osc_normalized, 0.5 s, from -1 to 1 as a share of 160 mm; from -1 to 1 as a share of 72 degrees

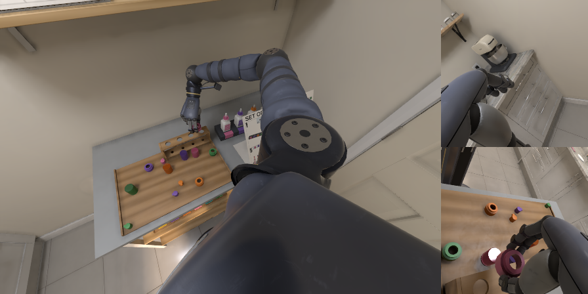R 467 -380 183, 0 0 -100, -40 92 0, 34, tips 15 21 124, 23 70 126, 6 70 125, -10 43 56, -22 42 51. L 429 419 386, 32 11 -94, -88 -32 -34, 96, tips 15 12 123, 21 -106 124, 4 -106 125, -13 -107 122, -28 -104 102. Base. Head -54 55. Camera 92 -59 702, 34 -46 -82, -81 -59 0

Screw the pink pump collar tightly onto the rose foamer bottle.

[-0.185, -0.722, 0.029, 0.000, 0.000, 0.000, 0.60, 0.000, 0.000, 0.000, 0.000, 0.000, 0.000, 0.000, 0.000, 0.000, 0.000, 0.000, 0.000, 0.000, 0.000, 0.000, 0.000, 0.000, 0.000, 0.000, 0.000, 0.000, -1.00, 0.000, 0.000, 0.000, 0.000, 0.000, 0.000, 0.000, 0.000, 0.000, 0.000, 0.000, 0.000, 0.000, 0.000, 0.000, 0.000, 0.000, 0.000, 0.000, 0.000]
